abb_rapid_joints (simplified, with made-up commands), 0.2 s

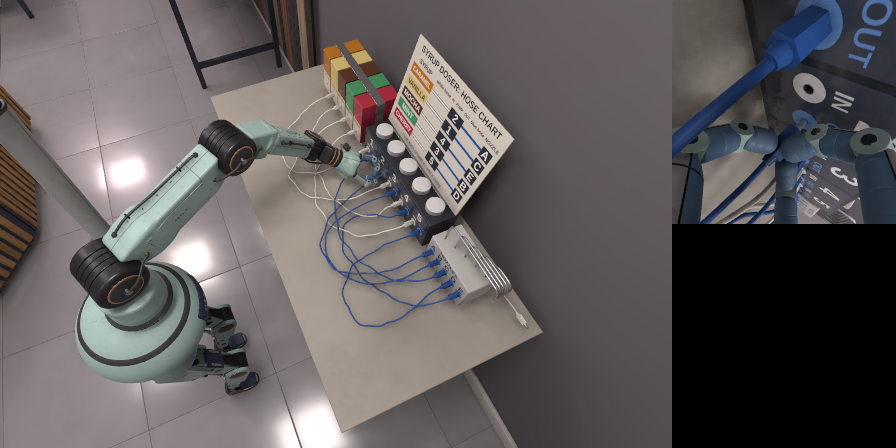R joints -25 65 67 89 -46 -38, 746 155 47, 74 -44 -52, 30 -48 83, 9, tips 0 -14 133, 6 3 128, -13 9 134. Torso joints 316. Base. Camera 317 -497 1086, 19 45 -87, 92 -40 -1
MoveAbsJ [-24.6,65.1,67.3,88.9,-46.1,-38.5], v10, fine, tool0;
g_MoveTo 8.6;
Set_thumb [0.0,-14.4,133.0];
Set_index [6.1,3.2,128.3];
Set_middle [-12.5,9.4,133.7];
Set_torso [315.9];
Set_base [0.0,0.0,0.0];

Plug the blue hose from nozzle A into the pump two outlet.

MoveAbsJ [-24.2,65.4,67.1,87.7,-45.8,-38.0], v30, fine, tool0;
g_MoveTo 0.0;
Set_thumb [0.0,-8.5,129.4];
Set_index [5.2,2.4,128.5];
Set_middle [-5.4,2.8,128.3];
Set_base [-0.2,0.0,0.0];
